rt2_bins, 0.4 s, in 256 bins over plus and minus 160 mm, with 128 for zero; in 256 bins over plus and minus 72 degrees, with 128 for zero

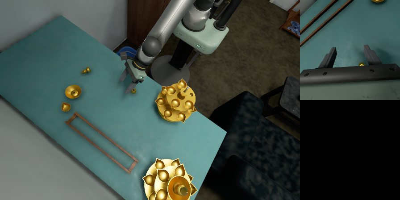R 697 -34 151, 55 -15 -82, -50 -84 -18, 67. Camera 968 187 808, -39 -12 -91, -58 80 15

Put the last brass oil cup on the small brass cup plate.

0 167 68 96 98 119 130 99
